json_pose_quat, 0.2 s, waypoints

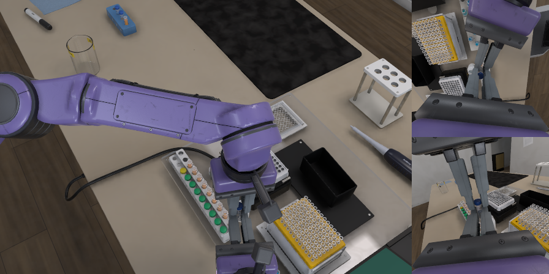R 581 -43 130, 46 87 -18, 88 -47 0, 10. L 583 -38 165, 0 0 -100, -93 36 0, 13. Camera 361 -298 806, 31 52 -80, 85 -53 -1
{"right": {"position": [0.581, -0.043, 0.130], "rotation": [0.332, -0.657, -0.396, -0.550], "gripper": 0.010}, "left": {"position": [0.583, -0.038, 0.165], "rotation": [0.000, -0.564, 0.826, 0.000], "gripper": 0.013}}

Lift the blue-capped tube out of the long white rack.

{"right": {"rotation": [0.331, -0.657, -0.396, -0.550], "gripper": 0.006}, "left": {"position": [0.584, -0.038, 0.165], "rotation": [0.000, -0.778, 0.628, 0.000], "gripper": 0.008}}
